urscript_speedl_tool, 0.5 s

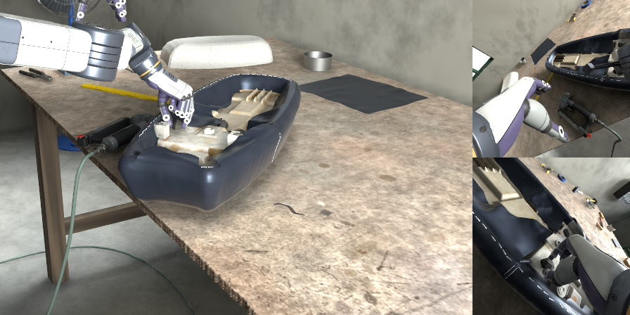R -130 548 1533, 0 100 0, 100 0 -2, 8, tips 17 31 124, 16 63 125, 7 45 63, -10 43 56, -22 42 51. L -330 334 1691, 0 100 0, -84 0 -54, 96, tips 15 12 123, 21 -106 124, 4 -106 125, -13 -107 122, -28 -104 102. Base. Camera 677, 1 38 92, 100 -2 0

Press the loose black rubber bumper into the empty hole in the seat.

speedl(in_tool([-0.001, 0.002, -0.007, 0.00, 0.00, 0.00]), a=5) # right
rq_move(255) # right
set_thumb([-0.003, -0.001, 0.000]) # right
set_index([0.000, 0.000, 0.000]) # right
set_middle([0.000, 0.000, 0.000]) # right
set_ring([0.000, 0.000, 0.000]) # right
set_little([0.000, 0.000, 0.000]) # right
speedl(in_tool([0.000, 0.000, 0.000, 0.00, 0.00, 0.00]), a=5) # left
rq_move(0) # left
set_thumb([0.000, 0.000, 0.000]) # left
set_index([0.000, 0.000, 0.000]) # left
set_middle([0.000, 0.000, 0.000]) # left
set_ring([0.000, 0.000, 0.000]) # left
set_little([0.000, 0.000, 0.000]) # left
set_base([0.000, 0.000, 0.000])
